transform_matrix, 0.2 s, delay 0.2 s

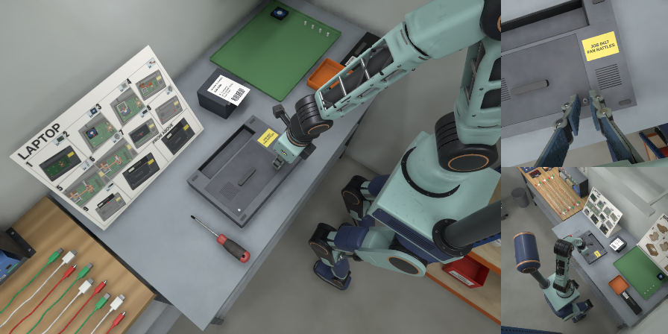R 372 176 60, 21 -1 -98, -5 -100 0, 17. Base. Camera 179 574 884, 27 -36 -89, -79 -61 0
matrix: 0.977 -0.049 0.206 0.372 -0.048 -0.999 -0.013 0.176 0.206 0.003 -0.978 0.060; gripper: 0.017
base: 0.000 0.000 0.000

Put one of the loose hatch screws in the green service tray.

matrix: 0.977 -0.049 0.206 0.372 -0.047 -0.999 -0.013 0.176 0.207 0.003 -0.978 0.051
